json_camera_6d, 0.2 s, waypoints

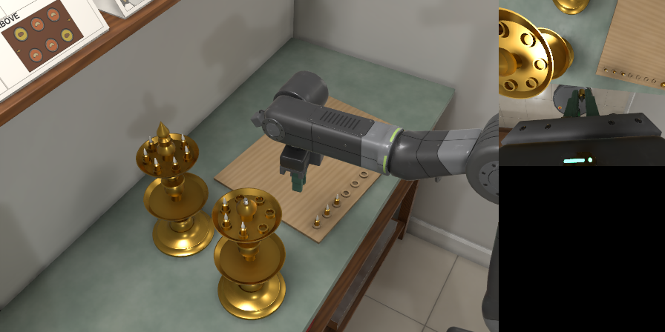R 103 34 1113, 4 69 72, 37 -68 63, 12. Base. Camera 1912, -4 -70 -72
{"arm": {"position": [0.103, 0.034, 1.113], "rotation": [-0.928, -0.239, 0.287, 0.371, -0.679, 0.633], "gripper": 0.012}, "base": [0.000, 0.000, 0.000]}

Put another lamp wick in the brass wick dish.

{"arm": {"position": [0.079, 0.037, 1.069], "rotation": [-0.935, -0.225, 0.275, 0.353, -0.678, 0.645], "gripper": 0.000}, "base": [0.000, 0.000, 0.000]}
